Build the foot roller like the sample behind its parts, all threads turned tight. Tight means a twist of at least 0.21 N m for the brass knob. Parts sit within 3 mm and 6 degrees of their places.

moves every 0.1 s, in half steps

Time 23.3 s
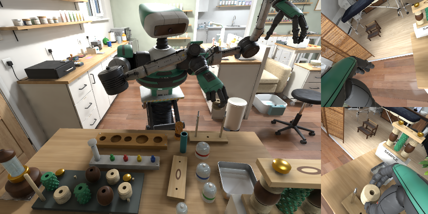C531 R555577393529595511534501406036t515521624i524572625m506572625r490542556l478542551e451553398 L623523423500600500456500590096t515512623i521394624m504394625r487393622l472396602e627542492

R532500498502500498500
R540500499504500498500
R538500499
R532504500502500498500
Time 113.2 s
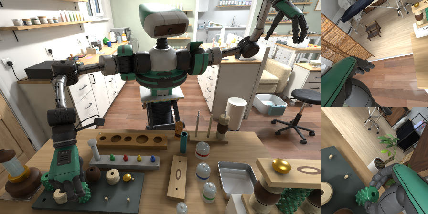C531 R434609325500600500527500404032t515523624i524569625m506570625r490540561l479540555e391552423 L623523423500600500456500590096t515512623i521394624m504394625r487393622l472396602e627543492

R516440512t500513497i499493498m500493498r500500497l500500498e495478509
R533428524t500507499i499496499m500496499r500501498l500500498e497474506
R560438541500498500500l500501499e495478509
R580456554500496500500i500497500r500501501l500500501e497484506
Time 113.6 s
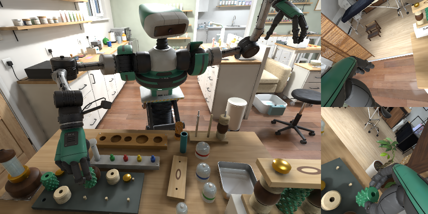C531 R443597331500600500528500404028t515525624i523567625m507569625r490541559l479540553e390548424 L623523423500600500456500590096t515512623i521394624m504394625r487393622l472396602e627543492

R589468563500494500500l500500502e500484502
R591468563t500505499i500497500m500497500r500500502
R591470563500496500500t500505499i500496499m500497500
R575476551t500500501i500497500m500498501r500499505l501499505
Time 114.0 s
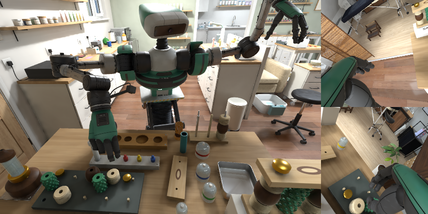C531 R461591343499600499531499405016t515533623i523563624m506564624r490541562l478540556e391545424 L623523423500600500456500590096t515512623i521394624m504394625r487393622l472396602e627543492

R540486527t500499502i500498501m500497501
Rt500500502i500498501m500497501l500499503
R498500500502498498500t500503500i500496500m500495500
Rt500505500i500495500m500495500
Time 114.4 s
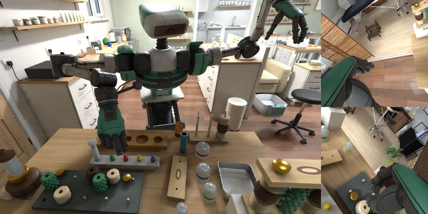C531 R464590345500600500532500405012t515533624i524560625m506560625r490540566l479539560e392544423 L623523423500600500456500590096t515512623i521394624m504394625r487393622l472396602e627543492

Rt500505500i500495500m500495500
Rt500504500i500495500m500495500
Rt500505500i500495500m500495500
Rt500501500i500498500m500499500
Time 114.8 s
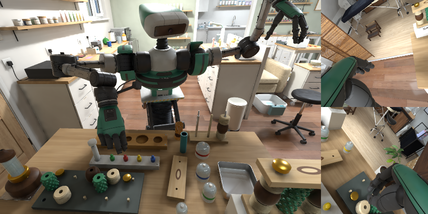C531 R464590345500600500532500405001t515538625i524554626m507554625r490540566l478539560e392544424 L623523423500600500456500590096t515512623i521394624m504394625r487393622l472396602e627543492

R485502496500502500500t500493500i500509500m500509500
R464504490500506500500t500486500i500516500m500515500
R439506484500512500500t500482500i500519500m500518500
R421510480500514500500t500484500i500516500m500515500
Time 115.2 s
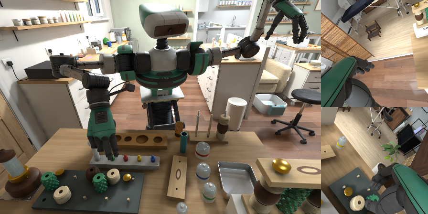C531 R455591343500600500527500404033t515523625i524571626m507571625r490540566l478539560e390545426 L623523423500600500456500590096t515512623i521394624m504394625r487393622l472396602e627543492

R410514477500516500500
R406514476500516500500
R408514476500516500500
R410514475500516502500m500501500e484506520
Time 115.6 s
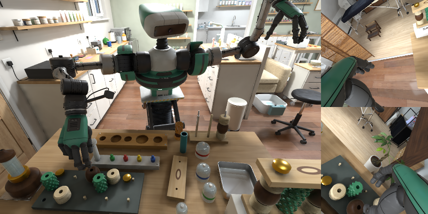C531 R437594338500600500516500401046t515516625i524578626m507577625r490540566l478539560e385549431 L623523423500600500456500590096t515512623i521394624m504394625r487393622l472396602e627543492

R421512480500514502500e490502515
R435508482500512500500
R450508486500510500500
R462506489
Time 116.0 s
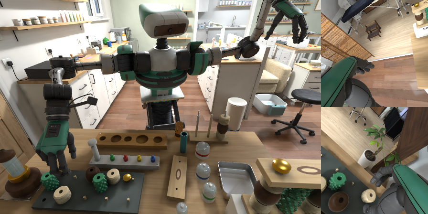C531 R424596335500600500508500400047t515516625i524578626m507578625r490540566l478539560e383549434 L623523423500600500456500590096t515512623i521394624m504394625r487393622l472396602e627543492

R477502493498504502500
hold
hold
R500500502
hold
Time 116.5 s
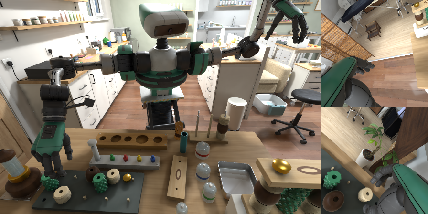C531 R422596334499600500507500400047t515516625i524578626m507578625r490540566l478539560e383550434 L623523423500600500456500590096t515512623i521394624m504394625r487393622l472396602e627543492

R516500502500502500500
R537498503500504498500
R561498506500506498500
R573500507500510500500
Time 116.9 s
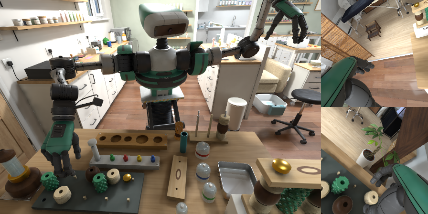C531 R430596335500600500503500400047t515516625i524578626m507578625r490540566l478539560e384549432 L623523423500600500456500590096t515512623i521394624m504394625r487393622l472396602e627543492

R577500506500510500500e522486469
R567500505500508500500e522484471
R553500505500506500500e521486475
R539500505500506500500
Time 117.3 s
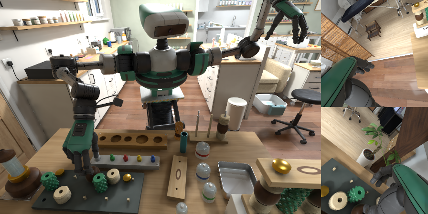C531 R443596336500600500497500400047t515516625i524578626m507578625r490540566l478539560e389547426 L623523423500600500456500590096t515512623i521394624m504394625r487393622l472396602e627543492

R525498503
hold
hold
hold
hold
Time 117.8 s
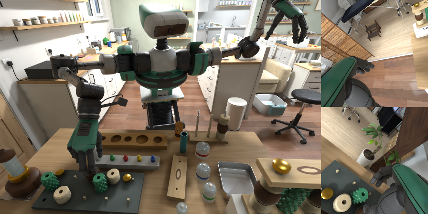C531 R445596336500600500496500400047t515516625i524578626m507578625r490540566l478539560e390546425 L623523423500600500456500590096t515512623i521394624m504394625r487393622l472396602e627543492

R499518494
R498536488
R498550486
R498550488
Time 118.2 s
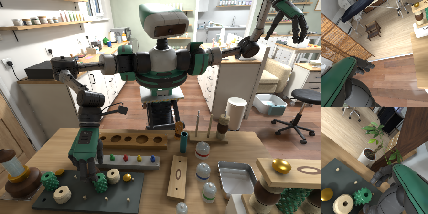C531 R445604334500600500496500400047t515516625i524578626m507578625r490540566l478539560e391548423 L623523423500600500456500590096t515512623i521394624m504394625r487393622l472396602e627543492

R499544494
R500536500
R500528502
R500520500
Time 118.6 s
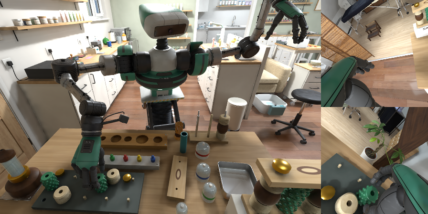C531 R445611334500600500496500400047t515516625i524578626m507578625r490540566l478539560e391550423 L623523423500600500456500590096t515512623i521394624m504394625r487393622l472396602e627543492

R500510500
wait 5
R500498500
hold
hold
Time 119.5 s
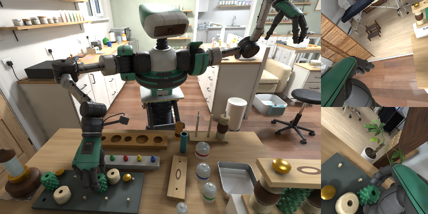C531 R445611333500600500496500400047t515516625i524578626m507578625r490540566l478539560e391551422 L623523423500600500456500590096t515512623i521394624m504394625r487393622l472396602e627543492

hold
Rt500506500i500495500m500495500
hold
Rt500506500i500494500m500495500
Rt500505500i500494500m500495500
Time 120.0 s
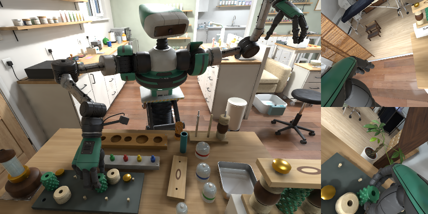C531 R445611333500600500496500400037t515521625i524572626m507573626r490540566l478539560e391551422 L623523423500600500456500590096t515512623i521394624m504394625r487393622l472396602e627543492

Rt499500500i500497500m500495500
Rt500505499i500497499m500498499
Rt501516496i499494498m499495497r500501498l501501498
Rt502526492i499490497m499491496r500500497
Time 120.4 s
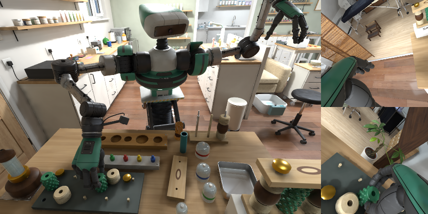C531 R445611333500600500496500400034t515523624i524571625m506571625r490540565l479539558e392551422 L623523423500600500456500590096t515512623i521394624m504394625r487393622l472396602e627543492

R500490500t502526492i498488497m499489496l501500497
R500472500t502523493r500500497l500500497
R509450505t502516496i499490498m500491498r500500497e499482504
R522434517t500506499i500496499m501495499r500500497l500500498e502474502
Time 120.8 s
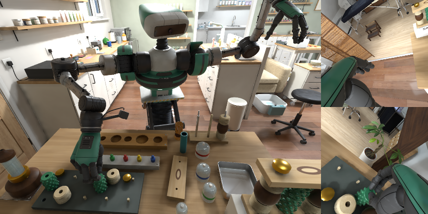C531 R446605334500600500496500400006t517541619i522561623m506563622r491540561l479540555e391549423 L623523423500600500456500590096t515512623i521394624m504394625r487393622l472396602e627543492

R544432531500494500500t499497502i501500501m501499501r500501498l500501498
R568446546500490500500t500500501i500499500m500498500
R568466546500488500500t499493504i501502502m500500503r499500506l500499505
R540484527t499496503i501500502m500499502
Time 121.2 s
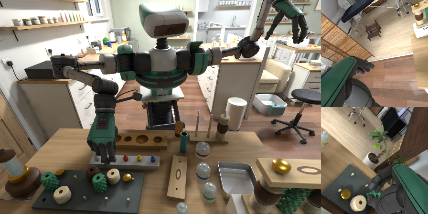C531 R457595342500600499502499400009t516538622i523561624m506562624r490540561l479540555e392545422 L623523424500600500456500590096t515512623i521394624m504394625r487393622l472396602e627543492

Rm500498502
Rt500503500i500496500m500495500r500500502
R498500500500500500500t500504500i500494500m500495500
Rm500495500
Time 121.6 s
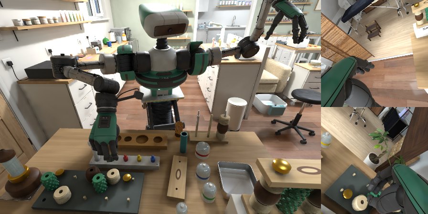C531 R458595343500600500503500400006t515537624i524558626m506557625r490540566l478539559e393545422 L623523423500600500456500590096t515512623i521394624m504394625r487393622l472396602e627543492

Rt500503500i500495500m500495500
Rt500503500i500494500m500495500
R498500498t500496500i500503500m500504500
R485504490501502506500t500490501i500511500m500511500
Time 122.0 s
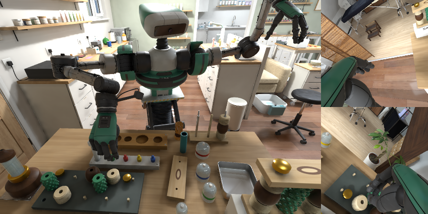C531 R458595342499600500503500400003t515537624i524555626m506556625r490540566l478539559e392545422 L623523423500600500456500590096t515512623i521394624m504394625r487393622l472396602e627543492

R469508482500506512500t500484501i500517500m500517500
R461510477500508514500t500482500i500518500m500518500
R459512477500508514500t500486500i500514500m500514500
R465510480500506512500
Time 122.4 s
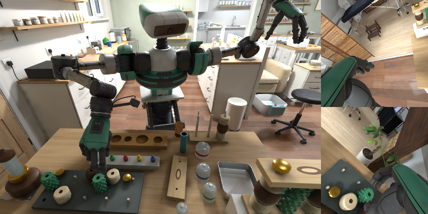C531 R450597338490599500498500400043t515518625i524576626m506576625r490540566l478539559e393545421 L623523423500600500456500590096t515512623i521394624m504394625r487393622l472396602e627543492

R474508485499504510500t500496500
R485504492501502506500
hold
hold
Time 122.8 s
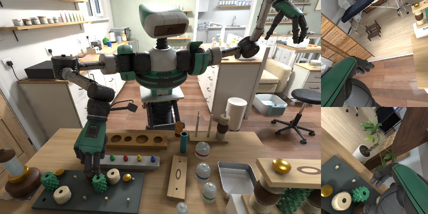C531 R447598336486599501496500400047t515516625i524578626m506578625r490540566l478539559e394546421 L623523423500600500456500590096t515512623i521394624m504394625r487393622l472396602e627543492

hold
R495516493
R490534483
R488546483
R490546487e503506496
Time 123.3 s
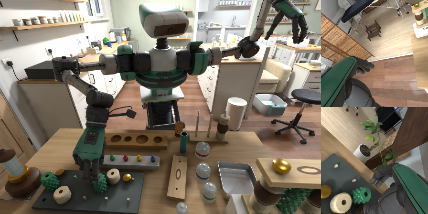C531 R445602334486599501496500400047t515516625i524578626m506578625r490540566l478539559e395548420 L623523424500600500456500590096t515512623i521394624m504394625r487393622l472396602e627543492

R495542495
R498536498
R500530502
R500520500
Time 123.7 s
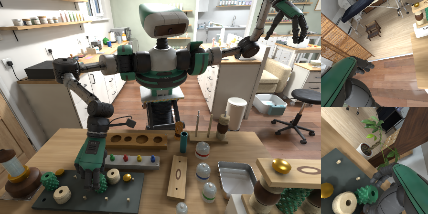C531 R445611333486599501496500400047t515516625i524578626m506578625r490540566l478539559e395549419 L623523423500600500456500590096t515512623i521394624m504394625r487393622l472396602e627543492

R500510500
hold
hold
hold
Rt500507500i500494500m500495500
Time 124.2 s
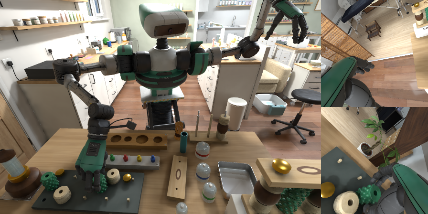C531 R445613333486599501496500400047t515516625i524578626m506578625r490540566l478539559e395549419 L623523423500600500456500590096t515512623i521394624m504394625r487393622l472396602e627543492

hold
Rt500506500i500494500m500495500
Rt500505500i500493500m500495500
Rt500504499i499496499m500498499
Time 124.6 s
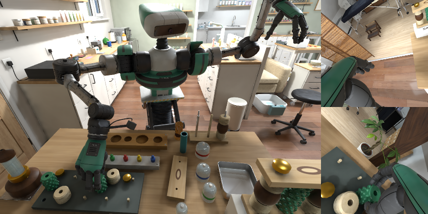C531 R445613333486599501496500400036t515521625i524572626m506573626r490540566l478539559e395549419 L623523423500600500456500590096t515512623i521394624m504394625r487393622l472396602e627543492

Rt501515497i499493498m500494498r500501498l500501498
Rt502525493i498490497m500491497r500500497l501500497
Rt503527492i498488497m500489496r500500497l501501497
Rt503527492i498486497m499487496r500500497l501501498
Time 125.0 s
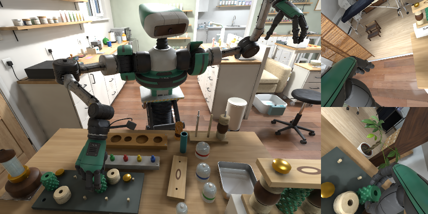C531 R445613333486599501496500400033t515523624i524571625m506572625r490540564l479539557e395549419 L623523423500600500456500590096t515512623i521394624m504394625r487393622l472396602e627543492

Rr500500497l501501498
Rt502526492r500500497l500500498
Rr500500497l500500498
hold
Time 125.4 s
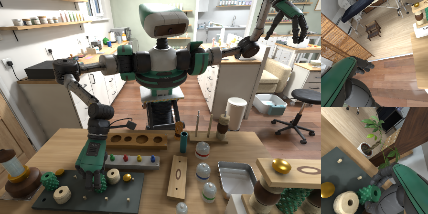C531 R445613333486599501496500400033t515523624i524570626m506572625r490540559l479540554e395549419 L623523423500600500456500590096t515512623i521394624m504394625r487393622l472396602e627543492

Rr500501497l500501498
hold
R500490500
R500472500r500501499l500501499
R509450507
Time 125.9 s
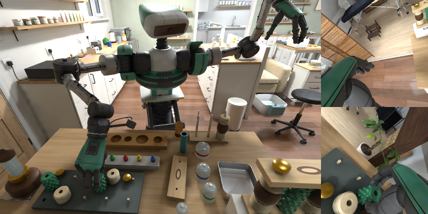C531 R445611333487599501496500400033t515523624i524570626m506572625r490541557l478541552e395549419 L623523423500600500456500590096t515512623i521394624m504394625r487393622l472396602e627543492

R524432517
R547430532500498500500i499486496r499501499l500500499
R571444549500494500500e513474492
R587460561500492500500e515472490
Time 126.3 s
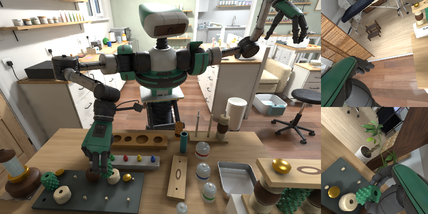C531 R453598339487599500498500400032t515523624i524570626m506572625r490542556l478542551e396545419 L623523423500600500456500590096t515512623i521394624m504394625r487393622l472396602e627542492

R591466565500492500500
R591466563500492500500
R591466563500492500500
R591466565502492500500
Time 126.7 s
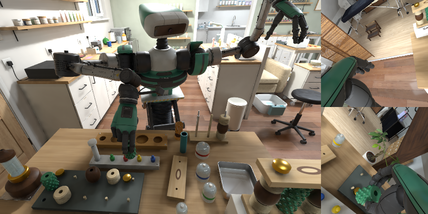C531 R469592350486599499503499400032t515523624i524570625m506572625r489542556l478542551e401540415 L623523423500600500456500590096t515512623i521394624m504394625r487393622l472396602e627543492

R591466565502492500500e547468476
R593464565502492500500e555466475
R593464563500494500500e559464476
R591466565500494500500e565472475
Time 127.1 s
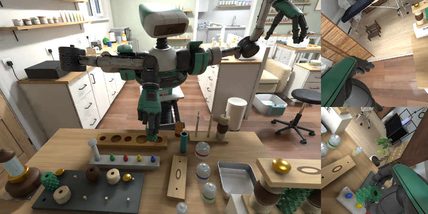C531 R490584365486599498509500400032t515523624i524570625m506572625r489542556l478542551e412534410 L623523423500600500456500590096t515512623i521394624m504394625r487393622l472396602e627542492

R591466565500492500500e570466481
R591466565502492500500
R591466565502492498500
R591466565500494498500
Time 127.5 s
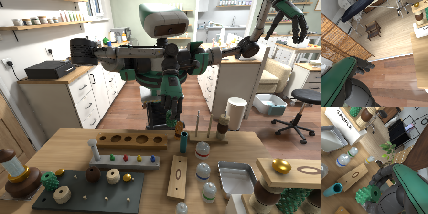C531 R509578378486599498514500401032t515523624i524570625m506572625r489542556l478542551e427528406 L623523423500600500456500590096t515512623i521394624m504394625r487393622l472396602e627542492

R589466563500494500500e584470497
R589466565500492500500e587470503
R589466563502492500500e588476507
R582468560502492498500e580478512
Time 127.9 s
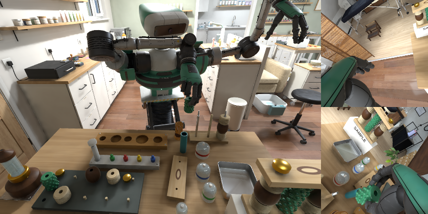C531 R528571390486599497519500402032t515523624i524570625m506572625r489542556l478542551e445522406 L623523423500600500456500590096t515512623i521394624m504394625r487393622l472396602e627542492

R574474555500492500500
R560488545
R547508534500496498500
R529524520
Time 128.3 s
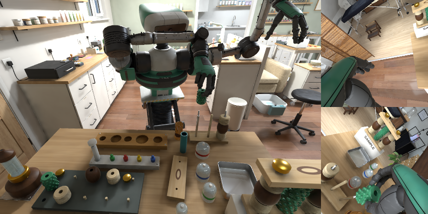C531 R541568399486599496523500403032t515523624i524570625m506572625r489542556l478542551e458520408 L623523424500600500456500590096t515512623i521394624m504394625r487393622l472396602e627543492

R513528508
R502522502
hold
hold
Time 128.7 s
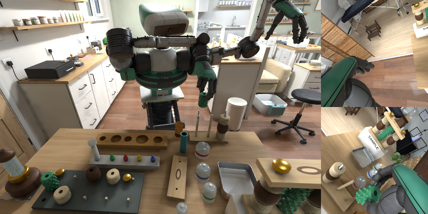C531 R542573400486599496523500403032t515523624i524570625m506572625r489542556l478542551e460522408 L623523423500600500456500590096t515512623i521394624m504394625r487393622l472396602e627543492

hold
R519500493498500500500
R538500483
R548502480496500502500
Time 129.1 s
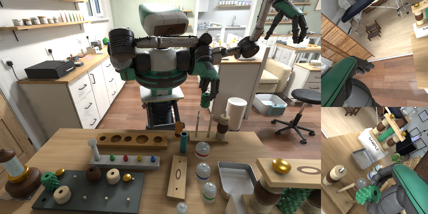C531 R546573399486599496523499403032t515523624i524570625m506572625r489542556l478542551e464522408 L623523423500600500456500590096t515512623i521394624m504394625r487393622l472396602e627543492

R544504480
R529516488e527502509
R513524492498500498500
R504522498
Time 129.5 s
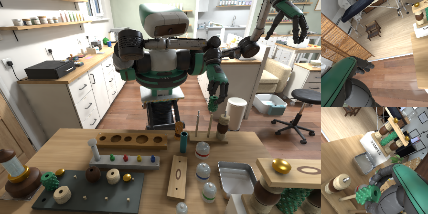C531 R553576396485599494523498403032t515523624i524570625m506572625r489542556l478542551e470523410 L623523423500600500456500590096t515512623i521394624m504394625r487393622l472396602e627542492

R500518500
R500514500
R500512500
R500508500
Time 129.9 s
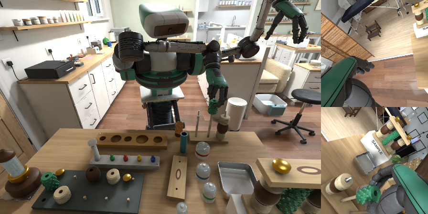C531 R553579395486599494523497403032t515523624i524570625m506572625r489542556l478542551e470525409 L623523423500600500456500590096t515512623i521394624m504394625r487393622l472396602e627543492

R498506500
R498506500
R498506500e501514494
R500506500e501518492
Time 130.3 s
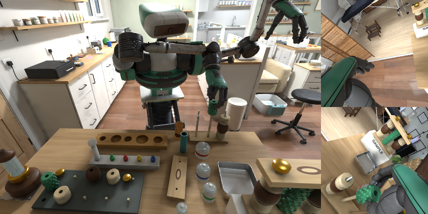C531 R553580396486599494523497403032t515523624i524570625m506572625r489542556l478542551e470526409 L623523424500600500456500590096t515512623i521394624m504394625r487393622l472396602e627543492

R500506500e501510496
hold
hold
R498498500t504527492i497486497r500501500
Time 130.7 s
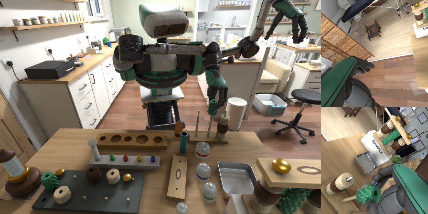C531 R553580395486599493523497403032t514523624i524570625m506571625r489542556l478542551e470527408 L623523424500600500456500590096t515512623i521394624m504394625r487393622l472396602e627543492

R498492500
R500492498
hold
R500502498
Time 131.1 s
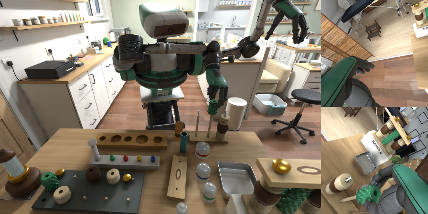C531 R553579395486599494523497403033t516523625i523570626m505571625r490543556l478542551e470526408 L623523423500600500456500590096t515512623i521394624m504394625r487393622l472396602e627543492

R500506500
R500508498
R500508500
hold
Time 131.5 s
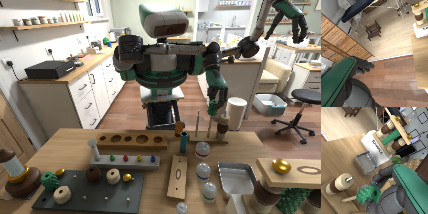C531 R553580395486599494523497403032t516523625i523570626m505571625r490543556l478542551e470527408 L623523424500600500456500590096t515512623i521394624m504394625r487393622l472396602e627543492

R498506500
hold
Rt502527492i499486496m501489497
hold
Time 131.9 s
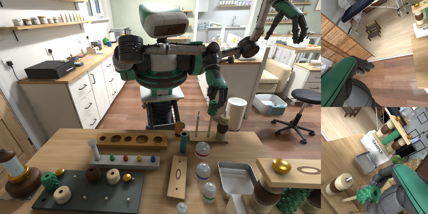C531 R553580395486599494523497403032t515523625i523570626m506571625r490543556l478542551e470527408 L623523424500600500456500590096t515512623i521394624m504394625r487393622l472396602e627543492

R500498500
R500492500
R500492498
R498496496
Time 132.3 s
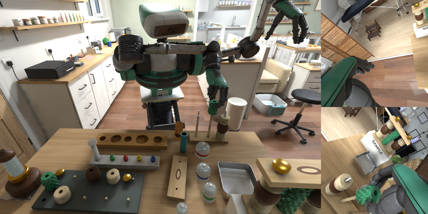C531 R553579395486599494523497403033t515523625i524570626m507572625r490543556l478542551e470527408 L623523423500600500456500590096t515512623i521394624m504394625r487393622l472396602e627543492

R498502498
R498506500
R500508500
R500506500
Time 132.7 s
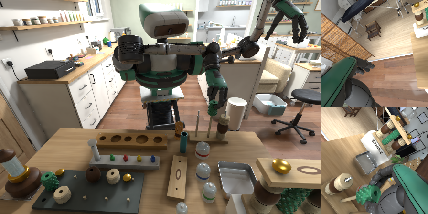C531 R553580395486599494523497403033t515523624i524570626m507572625r490543556l478542551e470527408 L623523424500600500456500590096t515512623i521394624m504394625r487393622l472396602e627543492

R500506500
hold
hold
R500498498
R500492498
